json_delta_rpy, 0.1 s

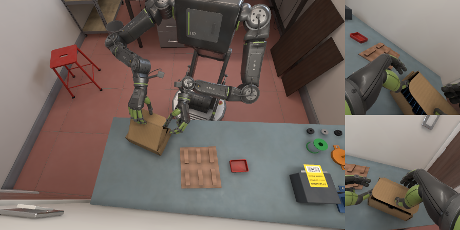R 564 -99 163, 25 29 -92, 97 -3 26, 45, tips 16 17 124, 20 77 125, 4 77 125, -13 77 122, -28 80 110. L 561 9 117, 77 -48 -43, -51 -86 4, 25, tips 15 -25 124, 24 -65 126, 6 -64 125, -10 -41 62, -21 -40 54. Base. Camera 806 186 813, -40 -25 -88, -39 92 -8

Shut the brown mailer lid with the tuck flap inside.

{"left": {"position": {"x": -4.7, "y": 16.4, "z": 4.8}, "rotation": {"roll": 1.2, "pitch": 0.3, "yaw": 0.0}, "grip": 0.24, "ring": {"ring_x": 0.0, "ring_y": -0.5, "ring_z": 1.5}, "little": {"little_x": 0.1, "little_y": 0.4, "little_z": 1.3}}}
